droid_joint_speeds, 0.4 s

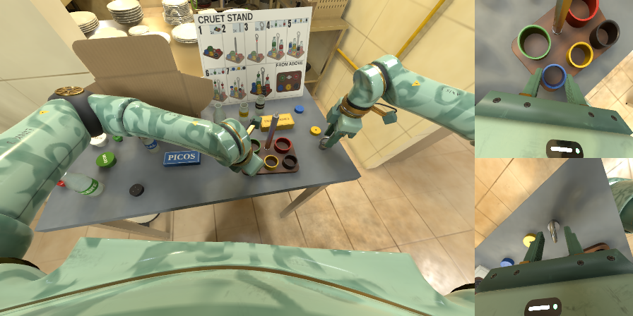R joints 81 55 -79 103 -135 107 115, 484 -288 53, 0 0 -100, -98 20 0, 40. L joints 84 19 -97 121 76 -89 89, 388 -30 37, 31 -29 -91, -70 -72 -1, 44. Torso joints 311. Base. Camera 144 3 471, 51 2 -86, 4 -100 0

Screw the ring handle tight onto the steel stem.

[-0.11, -0.02, -0.01, -0.04, -0.03, -0.12, 0.04, 0.64, 0.00, 0.00, 0.00, 0.00, 0.00, 0.00, 0.00, 0.69, 0.000, 0.000, 0.000, 0.000]
